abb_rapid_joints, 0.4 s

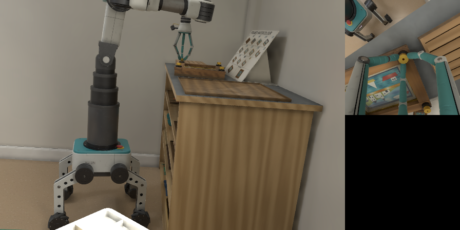R joints 91 -1 -83 82 -96 96 -117, 454 193 871, 0 0 -100, 94 33 0, 18, tips 0 -15 199, 17 9 199, -10 8 199. Torso joints 268. Base. Camera -66 -1784 1016, 23 94 -23, 97 -22 8
MoveAbsJ [91.5,-1.2,-83.0,81.7,-96.1,96.3,-117.1], vmax, fine, tool0;
g_MoveTo 18.3;
Set_thumb [0.0,-14.7,199.0];
Set_index [17.0,8.5,199.3];
Set_middle [-10.3,7.9,199.1];
Set_torso [268.2];
Set_base [0.0,0.0,0.0];

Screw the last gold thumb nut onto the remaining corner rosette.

MoveAbsJ [89.3,-1.6,-80.7,82.0,-98.5,98.3,-53.7], vmax, fine, tool0;
g_MoveTo 2.9;
Set_thumb [1.0,-3.3,194.9];
Set_index [-4.6,-3.6,191.3];
Set_middle [1.8,2.8,195.1];
Set_base [0.0,0.1,0.0];
